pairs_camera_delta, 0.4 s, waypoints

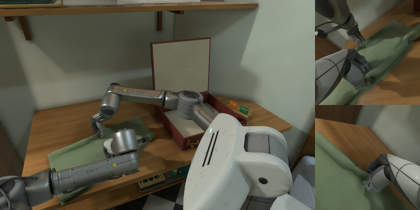R -283 147 989, 2 87 49, -71 -33 62, 21, tips 16 36 133, 25 73 135, 7 74 135, -11 71 132. L -173 232 849, -6 82 57, 63 47 -62, 28, tips 15 -30 133, 25 -74 135, 6 -74 135, -11 -73 131. Base. Camera 659, 1 -86 -52

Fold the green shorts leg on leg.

R: position x=+3 y=+6 z=+1 rotation rx=-0.2 ry=+0.2 rz=-0.4 grip=-21 thumb thumb_x=+4 thumb_y=+32 thumb_z=-14 index index_x=-2 index_y=-22 index_z=-7 middle middle_x=+0 middle_y=-13 middle_z=-4 ring ring_x=+0 ring_y=-5 ring_z=+0 | L: position x=-5 y=+2 z=+5 rotation rx=-0.4 ry=+0.0 rz=-0.1 grip=-28 thumb thumb_x=+4 thumb_y=-37 thumb_z=-15 index index_x=-2 index_y=+22 index_z=-7 middle middle_x=+0 middle_y=+12 middle_z=-4 ring ring_x=+0 ring_y=+5 ring_z=+0 | base forward=+0 left=-1 turn_left=+0.0
